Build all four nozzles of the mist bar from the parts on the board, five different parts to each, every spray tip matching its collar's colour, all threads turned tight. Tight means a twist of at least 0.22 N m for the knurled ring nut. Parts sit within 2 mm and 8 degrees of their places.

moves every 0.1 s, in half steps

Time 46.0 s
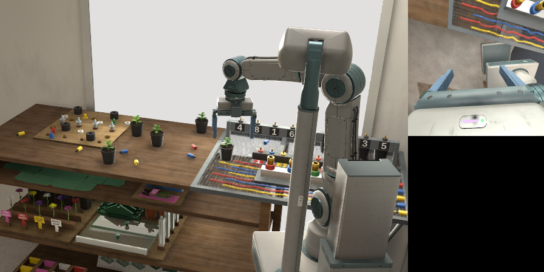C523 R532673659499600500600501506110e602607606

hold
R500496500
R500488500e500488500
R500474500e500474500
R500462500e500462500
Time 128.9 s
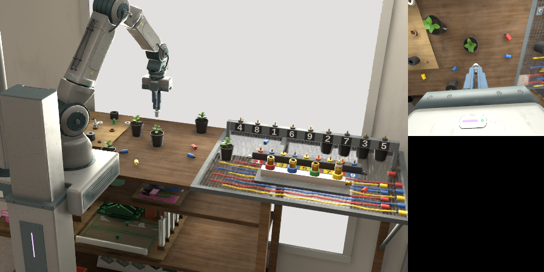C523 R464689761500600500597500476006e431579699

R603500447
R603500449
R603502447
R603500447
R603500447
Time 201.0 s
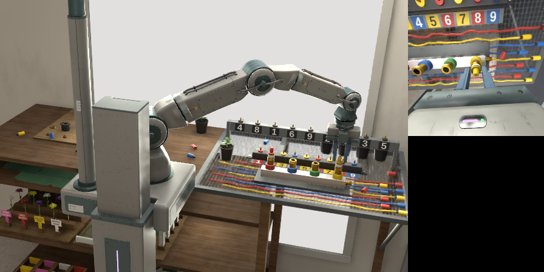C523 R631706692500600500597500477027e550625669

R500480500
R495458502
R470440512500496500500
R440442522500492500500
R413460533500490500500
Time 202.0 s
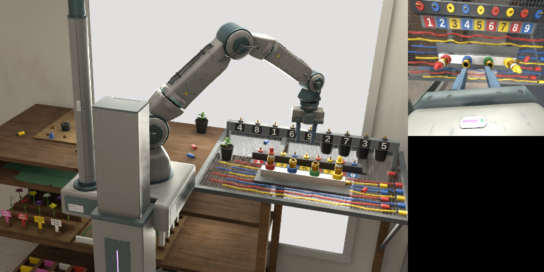C523 R597695704500600500599500490047e528594670

R389502539499486502500
R390502542499486502500
R391502540500486500500
R391500540500486500500
R391500540499486502500
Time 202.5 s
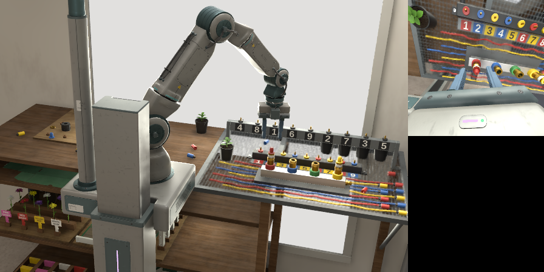C523 R568695714501600500600499502047e513583672

R393502541499486502500
R393502541502484501500
R391500540502484501500
R391500540499484502500
R391502540499484502500
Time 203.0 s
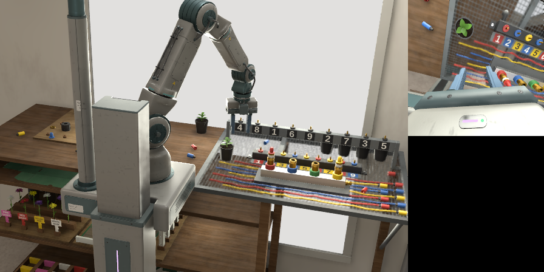C523 R540696725500600500599500516047e500577675

R391502540500484500500
R391502538500484500500
R391502540499484502500
R393502541499484502500
R393500541500484500500
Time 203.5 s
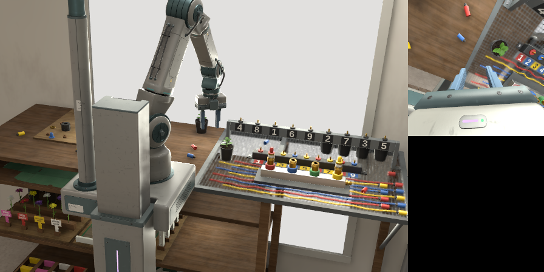C523 R511696735500600499595500530047e490575678

R391500540502484501500
R391502540502484501500
R391504540500484500500
R391502540500484500500
R391502540499484502500
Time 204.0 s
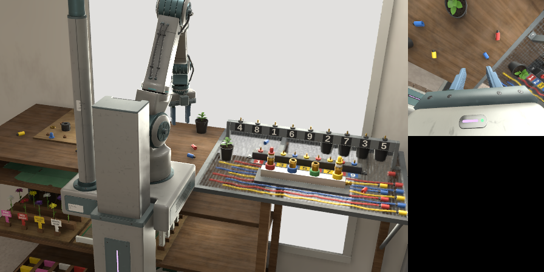C523 R485697744501600500590499543047e481575685

R391502540499484502500
R393502541500484500500e478516536
R391502540502484501500
R391502538502484501500
R391502540500484500500
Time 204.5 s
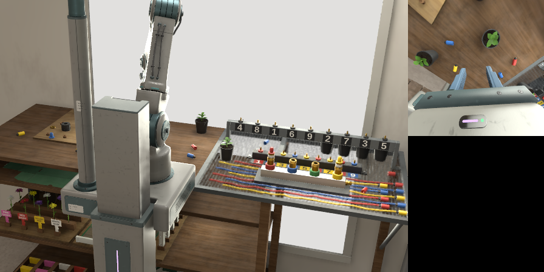C523 R457697754500600500583500555047e474579694

R391504540500486500500
R393504541499486502500
R393502539501486503500
R393502541502486501500
R391504540500486500500
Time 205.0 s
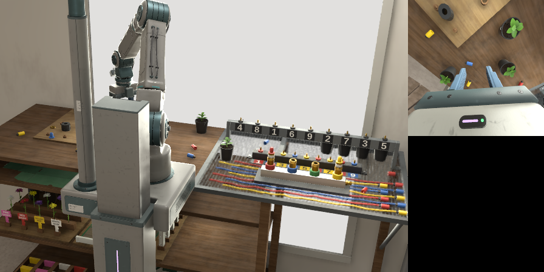C523 R428698765500600500575500566047e462587706

R391508540500486500500
R393516539502486501500
R396528538502488501500
R404544534500488500500
R420566530500488500500
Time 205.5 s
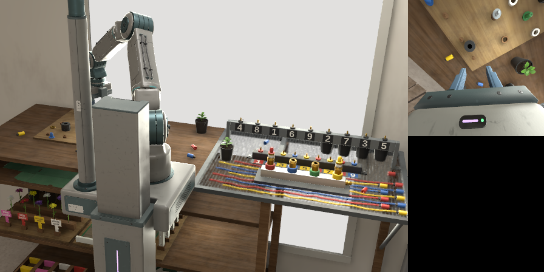C523 R398704775500600499566500576047e447601719

R440582522502488501500
R465576513502490501500
R485556505502492501500
R497530501
hold
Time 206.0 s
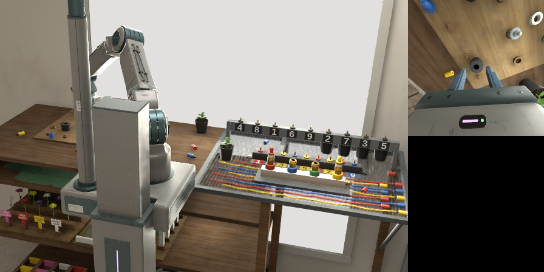C523 R389720779500600500559500580047e439613726

hold
hold
R502510501
R502524501
R500536500
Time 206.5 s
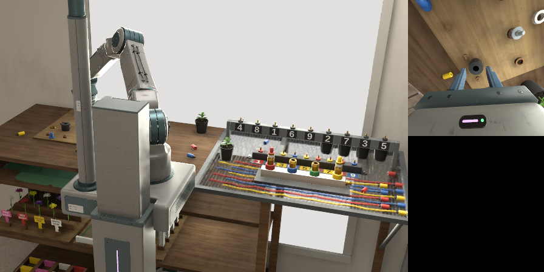C523 R389723779500600500559500580047e439615726

R500540500
R500532500
R500522500
R500510500
hold
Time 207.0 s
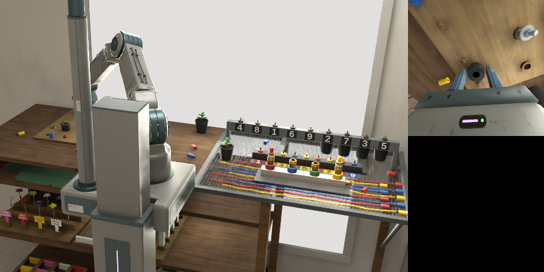C523 R389729779500600500560500580047e438619728

hold
R500500500500500500478
hold
hold
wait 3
R500486500
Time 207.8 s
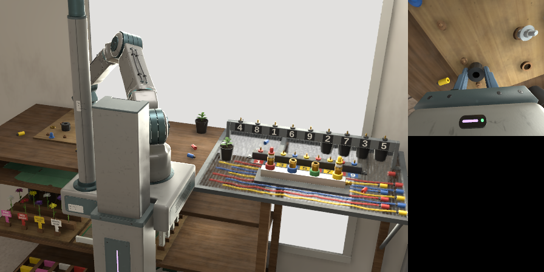C523 R389729779500600500560500580036e438619728

R500468500
R502440501
R504416500500498500500
R512400496499496502500e533446476
R527396491498494499500e541440471
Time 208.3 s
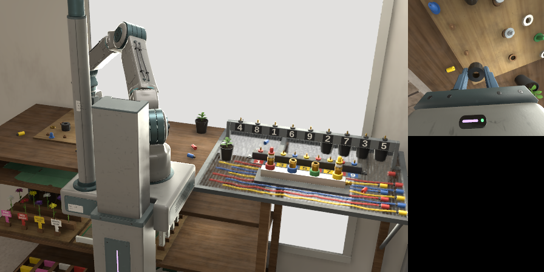C523 R390713779500600500558500581036e442609724

R552406481498494499500
R572422474500494500500
R592448466500494500500
R602468464498494499500
R606486463498492499500
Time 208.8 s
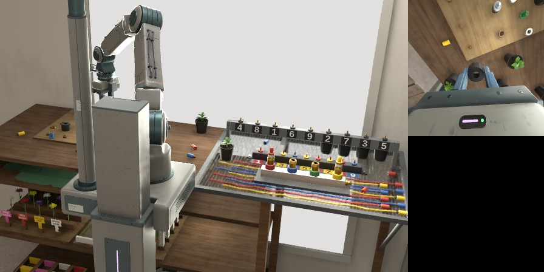C523 R409695772500600500554500584036e457592713

R607494461498492499500
R607498459500492500500
R607498459500494500500
R609498462500492500500
R609500462498492499500
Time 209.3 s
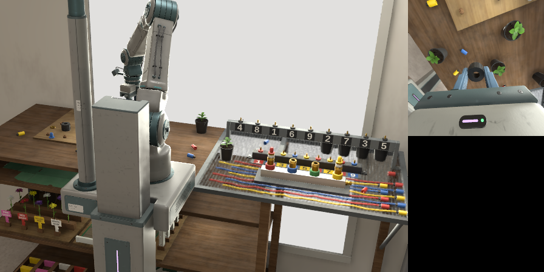C523 R440695761500600501547500588036e471582701

R607500459498492499500
R607500459500492500500
R607498461500492500500
R607498461498492499500
R607500461498492499500
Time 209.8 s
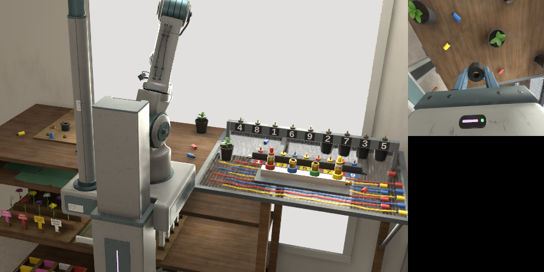C523 R468695750500600500540500592036e482577689

R609500462500492500500
R609500460500492500500
R609498460500492500500
R607500461500490500500
R607500461500490500500
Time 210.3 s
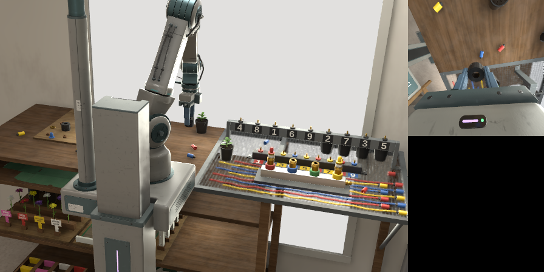C523 R497695740499600500532500595036e490575679

R607500459498492499500
R607500459499492497500
R607500461501490498500e541508471
R609500462500490500500
R609500460500492500500
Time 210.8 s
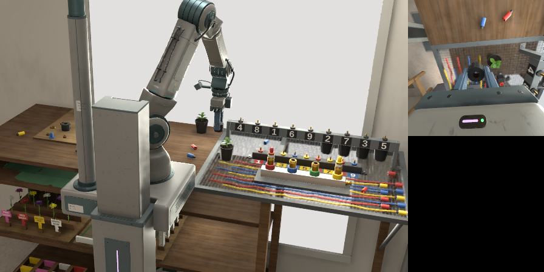C523 R525695730500600500525500597036e500576671

R607500459500492500500
R607500461500492500500
R609500462500492500500
R607502461501492498500
R607500459501492498500
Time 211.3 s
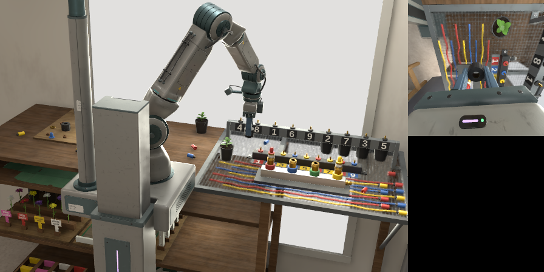C523 R551695721499600500518500598036e512581665

R607500459498492499500
R607500461498492499500
R607502461500492500500
R607500461501492498500
R607500459501494498500
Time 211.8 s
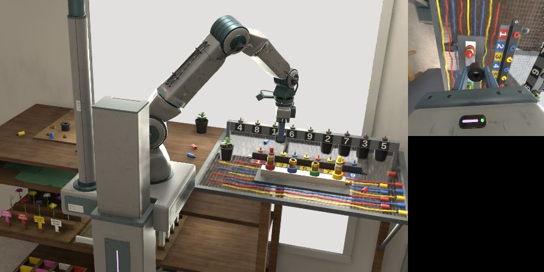C523 R582695710500600500510500600036e526589660

R607500461500494500500
R607502461500492500500
R607502459500492500500
R607500461501494498500
R607500461499494497500
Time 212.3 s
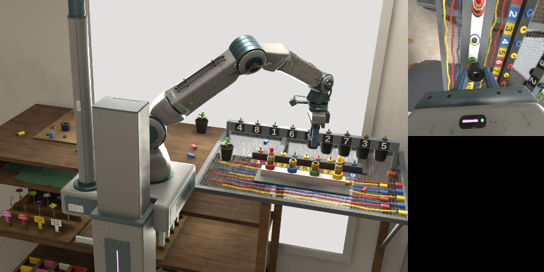C523 R610694700500600500504500600036e539603656

R607502461499494497500
R602504464500494500500
R580504470500494500500
R555506480
R527502491499498497500
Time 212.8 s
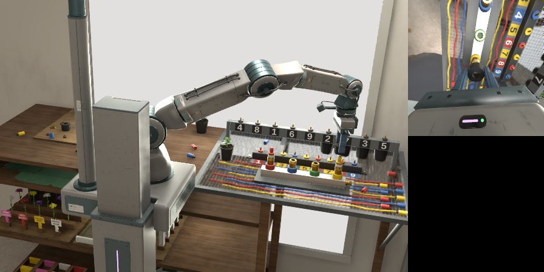C523 R631696692499600500499500600036e551622658

hold
hold
hold
R499516502
R497532501
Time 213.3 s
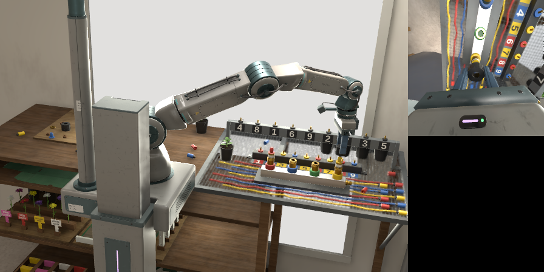C523 R631698692500600500499500600036e551624659

R497540501
R498540499
R500536500
R500530500
R500526500
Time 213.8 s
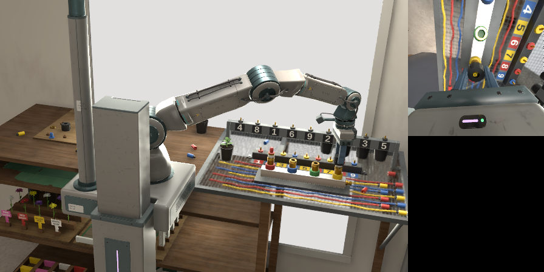C523 R631707692500600500499500600036e553627659

R498524499
R498516499
hold
hold
R500506500502542501500
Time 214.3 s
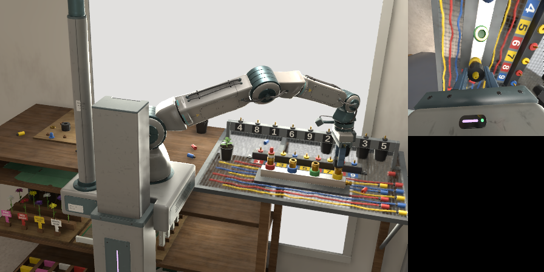C523 R631709692501600500501500600036e553628659

R500506500502586501500
R498506499500608500500
R498504506500610500500
R499502504500610500500
R499502504500610500500
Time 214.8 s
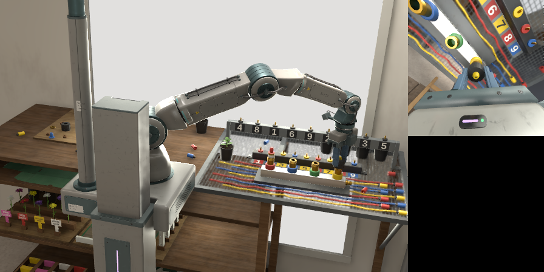C523 R631709691500600500576500565036e552627662

R499502504498610499500
R497502503498610499500e497498514
R497500503500610500500
R497500503501610498500
R497500503501610498500
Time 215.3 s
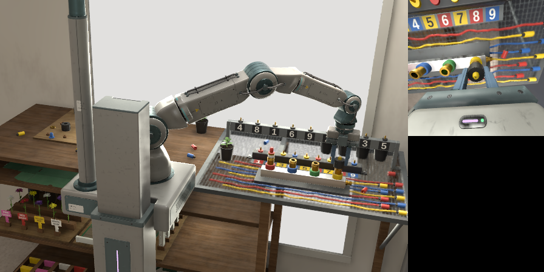C523 R631709692500600500596500473036e551626666

R496498505501610498500
R496498505499610497500
R496498505499610497500
R496498505499610497500
R496498505499610497500
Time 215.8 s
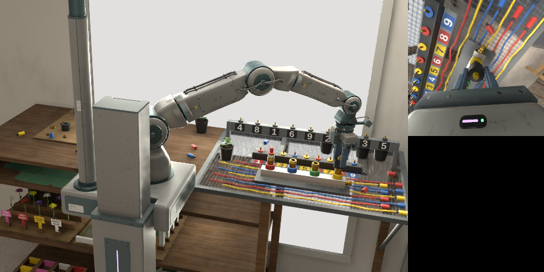C523 R631709691500600501521501402036e550626671

R496498505498610499500
R496498505498610499500
R496498505498610499500
R496498505498610499500
R496498505498608499500
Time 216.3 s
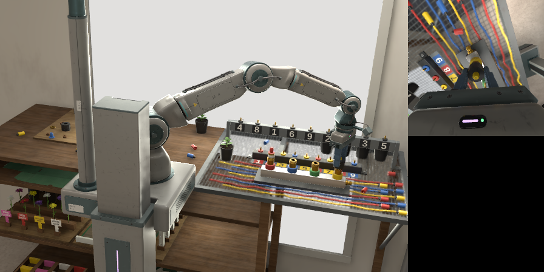C523 R631709691500600501430501428036e548626676

R496498505498608499500
R496498505498610499500
R496498505498604499500
R496498505498566499500
R495498507500526500500
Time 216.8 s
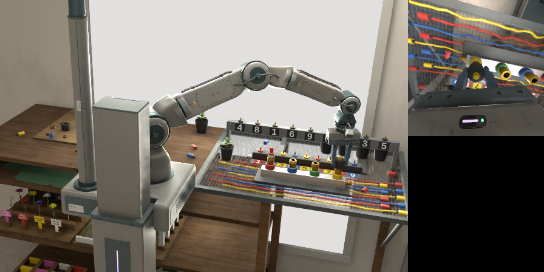C523 R631709691500600500400500496036e547627680

hold
hold
R497498501500500500500
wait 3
R499498502500500500510
R499498502500500500509
